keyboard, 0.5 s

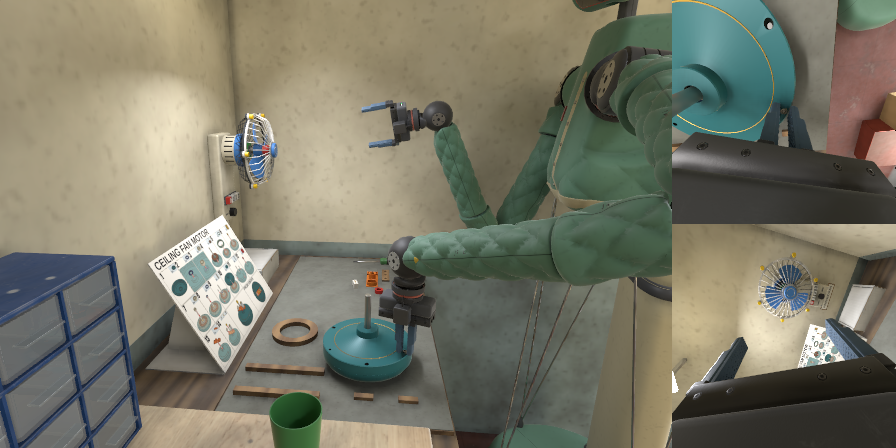R 103 56 1299, -97 17 19, 23 90 37, 110. L 149 500 780, 0 100 0, 89 0 -45, 13. Base. Camera 1403, 0 27 96, 100 0 0

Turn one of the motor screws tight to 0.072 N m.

L> q40
